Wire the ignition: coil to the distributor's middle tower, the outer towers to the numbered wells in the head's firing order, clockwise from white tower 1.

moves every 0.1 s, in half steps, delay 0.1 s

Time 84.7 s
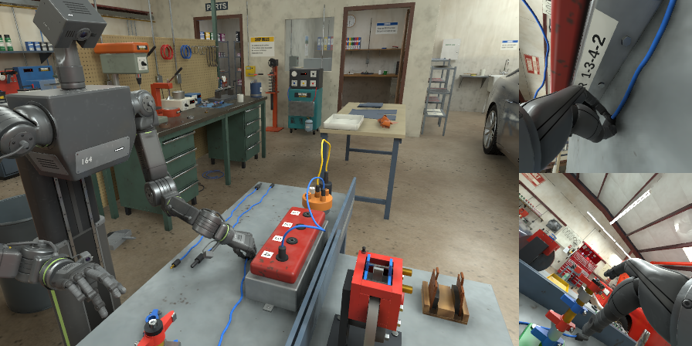C520 R428607371569562463554421470081t513489603i520585606m505590605r492534556l482532550e321566370 L488657479512587547401505515006t512474605i513447606m505464562r492466556l482467550e410614519

Lt501486495i502514495m500500497r500500497l500500498
Lt502481493i504518492
Lm500500497r500500497l501500498
R500498508t500505501i500497500m500494500 L500494506t502482493i503518492m500500497l501500498
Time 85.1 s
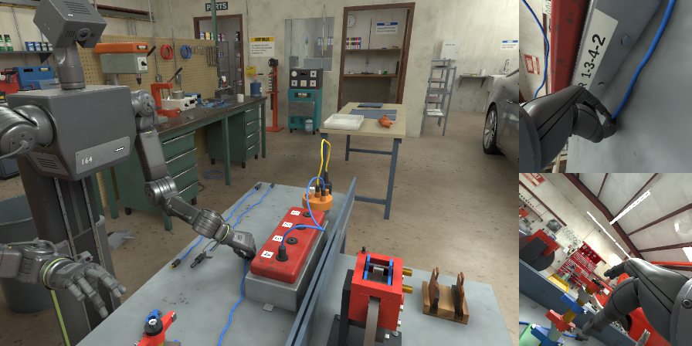C520 R428606371569562463554421470081t513489603i520585606m505590605r492534556l482532550e321566370 L488657479512587547401505515003t513472604i515449605m505463560r492466553l482467548e410614519

R502498517t500511501i500491500m500489500 L499484511i500518493r500500498
R503498527t500512501i500492499m500488500 L499474517t504482494m500500497r500500498l500500498
R503498536t500512500i500495498m500488500 L500464521
R503498533t500512500i500493499m500488500 L499468520t506483494i499519492m500500498r500500498l500500498e487502504
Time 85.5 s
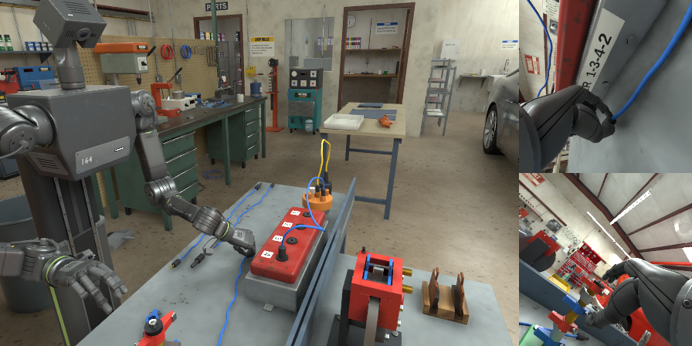C520 R429607373569562463554421470063t513501605i520575606m505578605r492534556l482532550e321568370 L488655480512587547401505515003t511472604i517449605m505463556r492467551l482467546e409614520

R502498523t500512500i500489500m500488500 L499478514m500500498r500500498e490502498
Rt500504500i500497500m500499500 Le493502495
Rt500508499i500495500m500497499r500500498l500501499 Li503518493m500499498r500499499l500499499
Rt500502500m500497500r499500500l500501500
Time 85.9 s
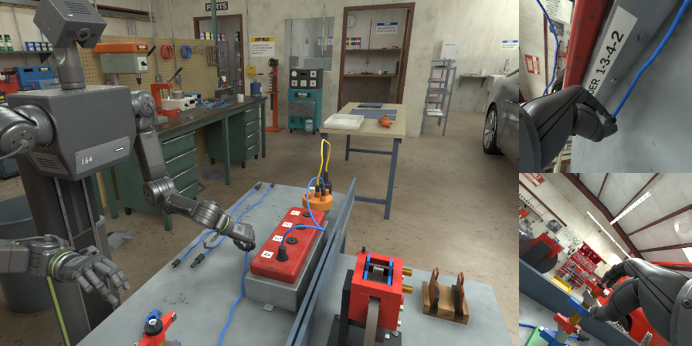C520 R429606376569562463554421470044t513512605i520568605m505568605r492534556l482533550e321571372 L488651482512588547401505515004t515472604i513449605m505463554r492467549l482467544e408615520

Rt500502500i500497500m500497500
Ri500498500r500500501l500500501 Lt500481493r500499499l500499499
R498498504t500503500i500498500m500499500 B500505500
Rt500509498i500495499m500496499r500500498l500500499 B500515500
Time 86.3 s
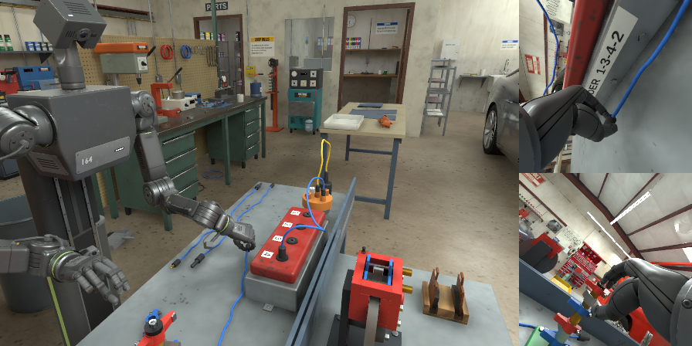C520 R429606377569562463554421470037t513515604i520564605m505565605r491534556l482533550e321571372 L488651482512587547401505515004t515472604i513449605m505462553r492465548l482465543e408615520

Rt500499500i501500500m500499500r500499500l500499500 B500527500
Ri500501500 Lt501482493r499499499 B500537501
Rt500495501r500500501 B500546501
Ri500501500 B500554501
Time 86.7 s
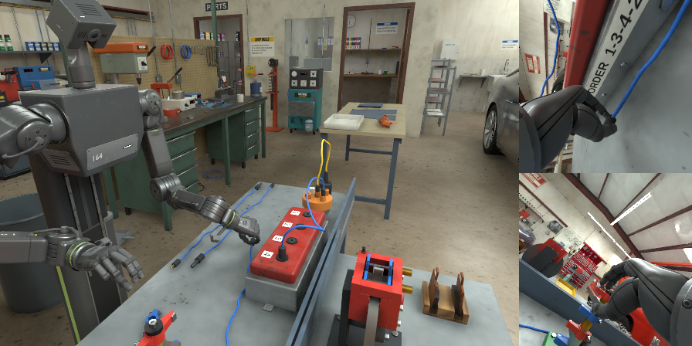C520 R434606388569562463554421471035t513516604i520563605m505564605r492533555l482532550e325572381 L493651494512587547401505514004t514472604i513449605m505462553r492465547l482465543e412615530

B500560500
B500564500
B500567501
B500568501
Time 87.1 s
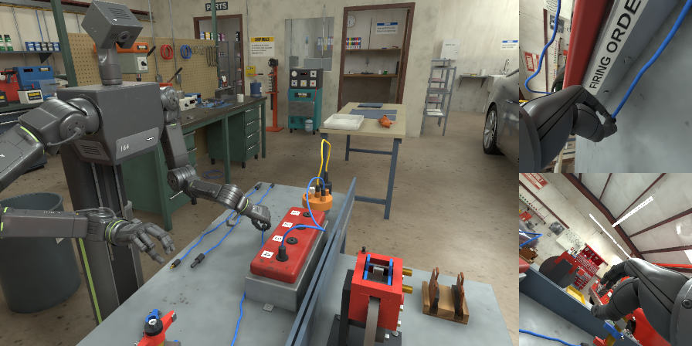C520 R445606412569562463554421471036t513515605i520564605m505564605r492534556l482532550e335571404 L503651518512587547401505514004t514472604i513449605m505462553r491464547l482465543e422615553

B500567501
B500565501
B500560501
B500554500
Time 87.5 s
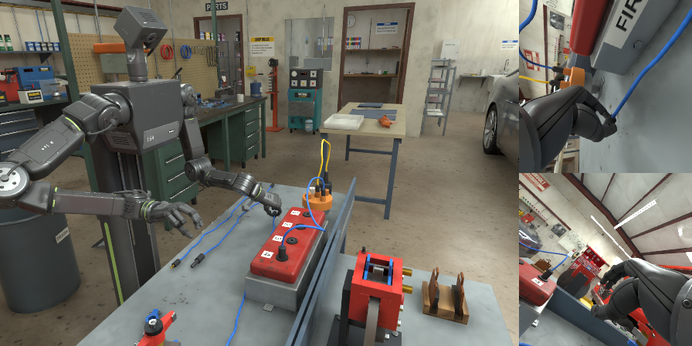C520 R456606439569562463555421471037t513515605i520564605m505564605r492534556l482532550e347571430 L514651545511588547401505514004t514472604i513449605m505462553r491464547l482465543e433615579

B500546500
B500538501
B500528501
Lt500482493r500499500 B500517500
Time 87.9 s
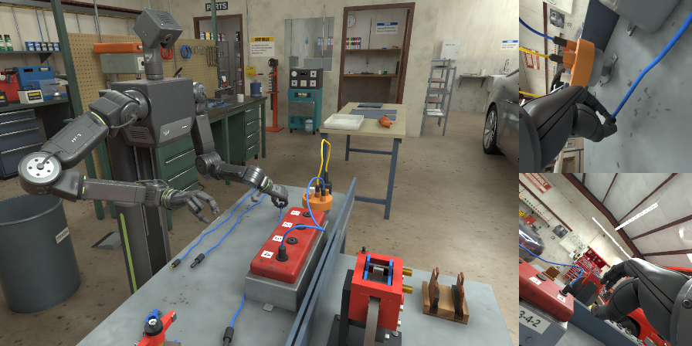C520 R464606457569562463555421471037t513515605i520564605m505564605r492534556l482532550e355571449 L522651562511588547401505514004t514472604i513449605m505462553r491464547l482465543e441615598

hold
hold
hold
hold
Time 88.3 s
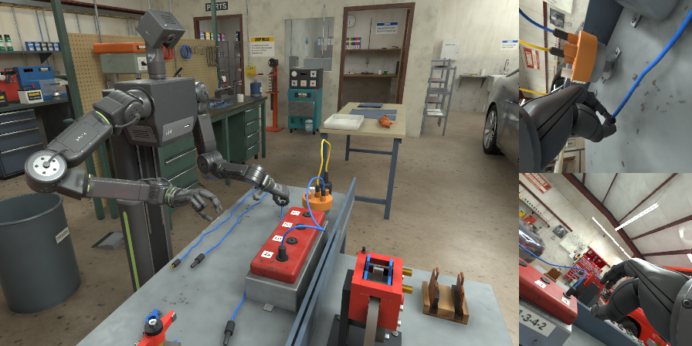C520 R465606458569562463554421471037t513515605i520564605m505564605r492534556l482532550e357571453 L523651564511587547401505514004t513472604i513448605m505462553r491464547l482465543e442615602

hold
R501498504
R498506489500498500500
R493518469499494499500
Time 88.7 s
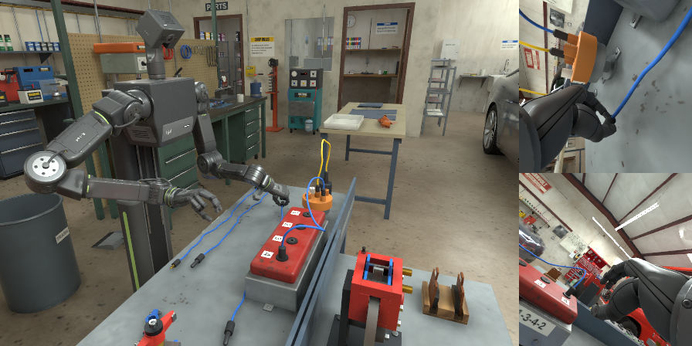C520 R465606458569562463554421471037t513515605i520564605m505564605r492534556l482532550e357571453 L523651564511587547401505514004t513472604i513448605m505462553r491464547l482465543e442615602

R490534444499488499500
R486546423499484496500
R486560402497480494500
R484568385496478496500
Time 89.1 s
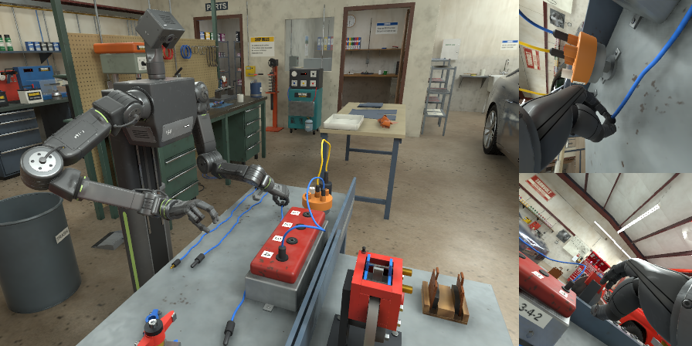C520 R464612449573560468555420475037t513515605i520564605m505564605r492534556l482532550e356567451 L523651564511587547401505514004t513472604i513448605m505462553r491464547l482465543e442615602

R489576378493478504500
R494576381490482512500
R511566403485494528500
R527552429477506540500
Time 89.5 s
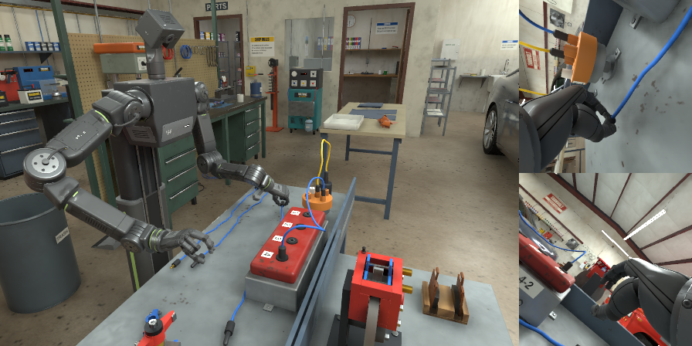C520 R463624430575560474559420486037t513515605i520564605m505564605r492534556l482532550e358569451 L523651564511587547401505514004t513472604i513448605m505462553r491464547l482465543e442615602

R539540454472516547500
R545530469469518550500e529544511
R548526478471518548500e544528498
R550526484472516550500
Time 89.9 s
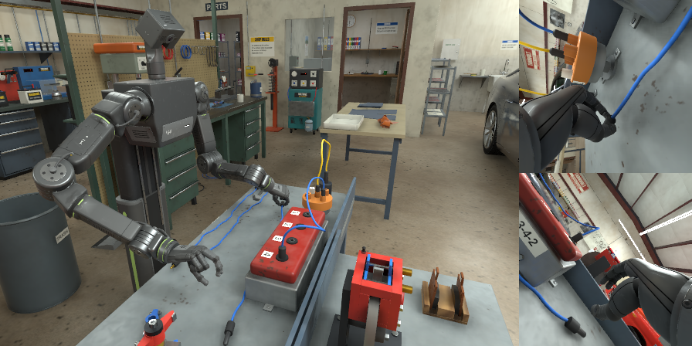C520 R468632420556572458576436491037t513515605i520564605m505564605r492534556l482532550e363576453 L523651564511587547401505514004t513472604i513448605m505462553r491464547l482465543e442615602

R549528482471516551500
R546530479471518554500
R543532479471518554500
R539536481472518553500
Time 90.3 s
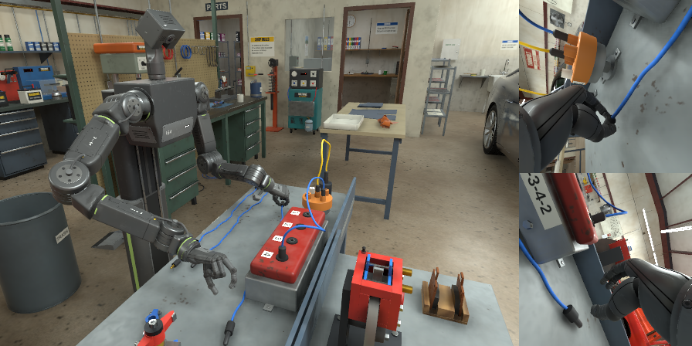C520 R476637416530576442590457491037t513515605i520564605m505564605r492534556l482532550e374577450 L523651564511587547401505514004t513472604i513448605m505462553r491464547l482465543e442615602

R530536486474516548500
R522534488477514540500
R512530492482510530500
R504524496488508522500
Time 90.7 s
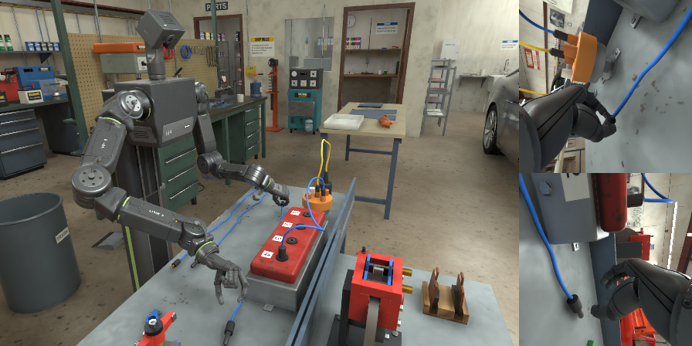C520 R480643412506571430597480487037t513515605i520564605m505564605r492534556l482532550e387580450 L523651564511587547401505514004t513472604i513448605m505462553r491464547l482465543e442615602

R501516499492504515500
R499510501495504510500
hold
hold
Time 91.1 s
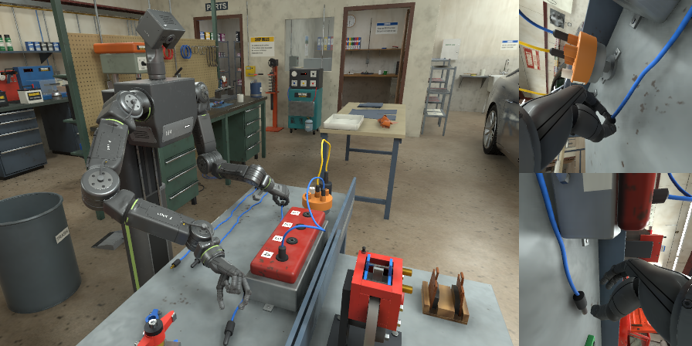C520 R480646411497568427598488485037t513515605i520564605m505564605r492534556l482532550e392583451 L523651564511587547401505514004t513472604i513448605m505462553r491464547l482465543e442615602

hold
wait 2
R497506497
R496516490
R494530481
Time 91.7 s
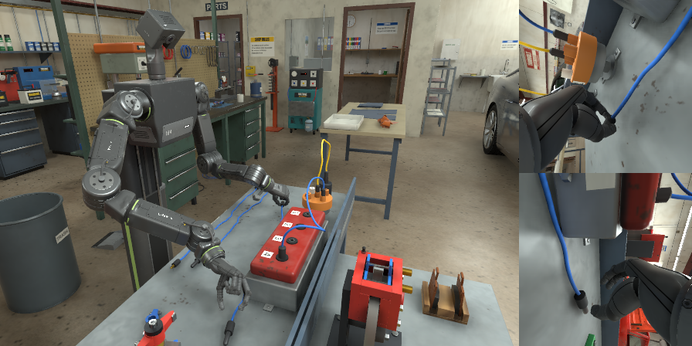C520 R480647411497568427598488485037t513515605i520564605m505564605r492534556l482532550e392583452 L523651564511587547401505514004t513472604i513448605m505462553r491464547l482465543e442615602

R494542476499500499500
R494542478
R495536483
R498524491
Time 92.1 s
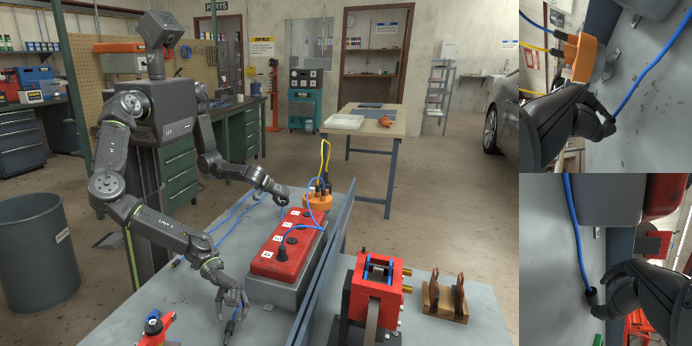C520 R479653407497568426598487485037t513515605i520564605m505564605r492534556l482532550e394586454 L523651564511587547401505514004t513472604i513448605m505462553r491464547l482465543e442615602

R497516497
R497508500
hold
hold
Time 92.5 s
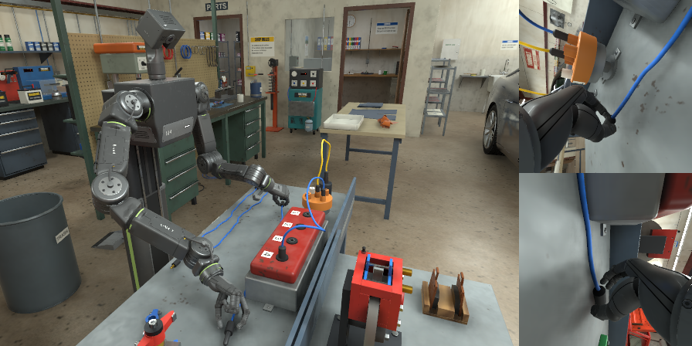C520 R479656406497567426598487485037t513515605i520564605m505564605r492534556l482532550e396588455 L523651564511587547401505514004t513472604i513448605m505462553r491464547l482465543e442615602

hold
R500498503t500503500i500498500m500497500
R500500503t500506500i500495500m500495500
Rm500495500
R500500503t500505500i500495500m500495500
Rt500504500i500496500m500495500
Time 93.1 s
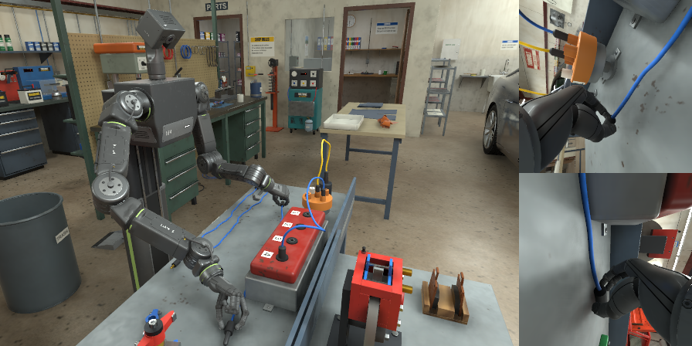C520 R479657406497567426598487485029t513518605i520561605m505560605r492534556l482532550e396588456 L523651564511587547401505514004t513472604i513448605m505462553r491464547l482465543e442615602

Rt500504500i500496500m500495500
Rt500504500i500495500m500495500
Rt500504500i500496500m500495500
Rt500499500i500495500m500500499
